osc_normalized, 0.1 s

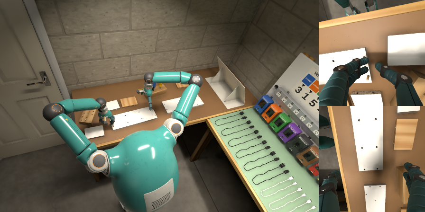R 412 -246 174, 1 -1 -100, 99 -13 1, 126, tips 0 -81 142, 12 79 144, -12 80 144. L 415 60 69, -3 -12 -99, 34 93 -12, 14, tips 0 16 146, 12 -15 147, -12 -15 146. Base. Camera -363 252 1234, 50 -40 -77, -50 -85 12

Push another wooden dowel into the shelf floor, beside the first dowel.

[0.000, 0.000, 0.000, 0.000, 0.000, 0.000, -0.99, 0.000, 0.000, 0.000, 0.000, 0.000, 0.000, 0.000, 0.000, 0.000, -0.008, -0.027, -0.010, 0.047, -0.011, -0.007, 0.77, 0.000, 0.000, 0.000, 0.000, 0.000, 0.000, 0.000, 0.000, 0.000, 0.000, 0.000, 0.000]
